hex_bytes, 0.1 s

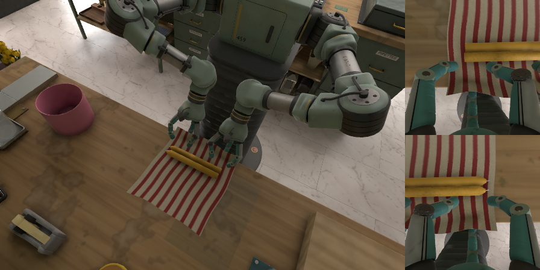R -17 682 438, -24 87 -44, -55 25 79, 61, tips 0 -38 147, 34 19 147, -34 19 147. L 121 680 365, -24 87 -44, -97 -25 3, 61, tips 0 38 146, 34 -19 146, -34 -19 147. Base. Camera 1619, 6 83 55, 100 -7 0

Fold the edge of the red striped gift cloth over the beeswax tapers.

7F1807800800800800A198008148007F27F68008107EE8007FA7F1802800800800A138007EC8007F2808800800800800800800800
